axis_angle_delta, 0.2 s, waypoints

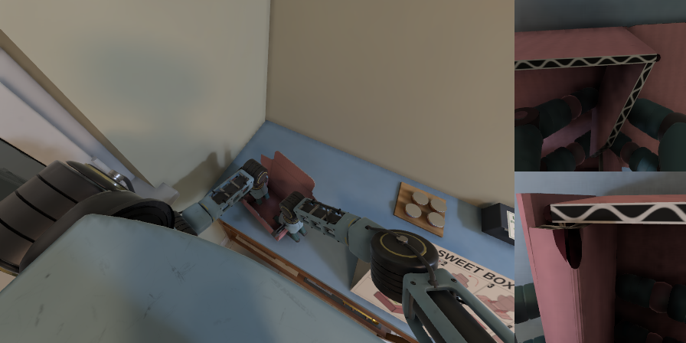R 357 29 -8, -3 -10 -100, 31 95 -10, 10, tips 19 -10 105, 19 16 105, -19 16 105, -19 -10 103. L 411 205 18, 8 -2 -100, 36 93 1, 0, tips 20 7 129, 19 -8 129, -19 -5 126, -19 11 128. Base. Head 30 58. Camera 107 32 778, 46 27 -85, 50 -87 0

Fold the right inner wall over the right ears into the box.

right position: 0.0 0.2 -1.1; rotation: -0.46 -0.12 0.88 0.2; gripper: 0.6; thumb: 0.0 0.7 -0.5; index: 0.0 0.1 0.2; middle: 0.0 0.1 0.2; ring: 0.0 0.9 -0.3
left position: 0.2 -0.2 -0.2; rotation: -0.97 0.14 0.19 1.0; gripper: 1.7; thumb: 0.0 1.3 0.2; index: 0.0 -0.5 -0.1; middle: 0.0 -0.5 -0.1; ring: 0.0 0.4 -0.1
base: 0.0 0.0 0.0
